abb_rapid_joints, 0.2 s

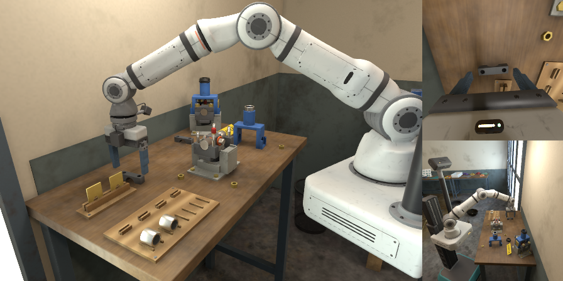R joints -51 54 64 0 62 111, 498 533 46, 0 0 -100, -87 -49 0, 92. Torso joints 484. Base. Camera -253 770 407, 77 -53 -36, -57 -82 -2
MoveAbsJ [-50.6,53.7,64.4,0.0,61.8,111.0], vmax, fine, tool0;
g_MoveTo 92.5;
Set_torso [484.4];
Set_base [0.0,0.0,0.0];

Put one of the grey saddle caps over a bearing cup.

MoveAbsJ [-50.6,55.0,65.2,0.0,59.6,111.1], vmax, fine, tool0;
Set_base [0.1,0.0,0.0];
